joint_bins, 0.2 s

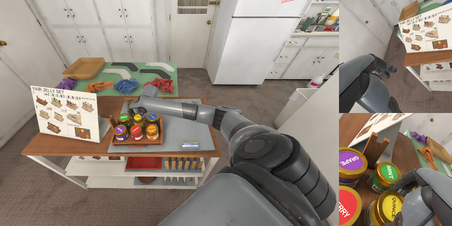R joints 36 47 -45 91 49 -53 17, 655 -187 120, -1 0 -100, 89 45 -1, 67, tips 17 4 124, 27 88 125, 6 88 124, -13 40 67. L joints -3 65 43 133 77 -103 25, 416 421 445, 0 0 -100, -100 0 0, 96, tips 17 13 122, 29 -106 123, 6 -107 125, -18 -107 121. Torso joints 737. Base. Head -35 46. Camera 116 -46 693, 57 -40 -72, -57 -82 0

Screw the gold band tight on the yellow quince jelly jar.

127 127 129 130 120 125 139 135 128 127 128 128 128 128 128 128 128 128 128 128 128 128 128 128 128 128 128 255 128 128 128 128 128 128 128 128 128 128 128 128 128 128 128 128 128 128
